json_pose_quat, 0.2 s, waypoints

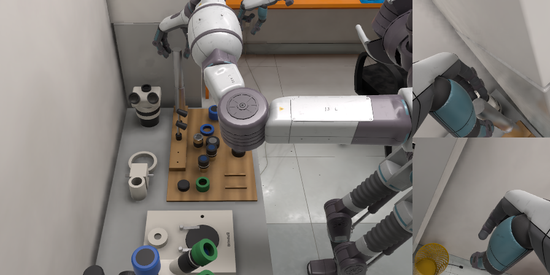R 442 -600 1053, 18 -3 -98, 97 -17 18, 15, tips 22 33 154, 23 83 155, 9 55 93. L 709 -306 1136, 0 0 -100, -96 26 0, 46, tips 22 -24 153, 34 -91 155, 9 -91 154. Base. Camera 618 868 1893, 0 -71 -70, -100 1 0
{"right": {"position": [0.442, -0.600, 1.053], "rotation": [0.069, 0.762, 0.642, 0.058], "gripper": 0.015, "thumb": [0.022, 0.033, 0.154], "index": [0.023, 0.083, 0.155], "middle": [0.009, 0.055, 0.093]}, "left": {"position": [0.709, -0.306, 1.136], "rotation": [0.000, -0.607, 0.795, 0.001], "gripper": 0.046, "thumb": [0.022, -0.024, 0.153], "index": [0.034, -0.091, 0.155], "middle": [0.009, -0.091, 0.154]}, "base": [0.000, 0.000, 0.000]}

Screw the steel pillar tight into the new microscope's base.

{"right": {"position": [0.441, -0.599, 1.053], "gripper": 0.016, "thumb": [0.021, 0.033, 0.154]}, "left": {"position": [0.709, -0.306, 1.134], "rotation": [0.000, -0.607, 0.794, 0.000], "gripper": 0.044, "thumb": [0.022, -0.025, 0.153], "index": [0.034, -0.088, 0.155], "middle": [0.009, -0.089, 0.154]}}
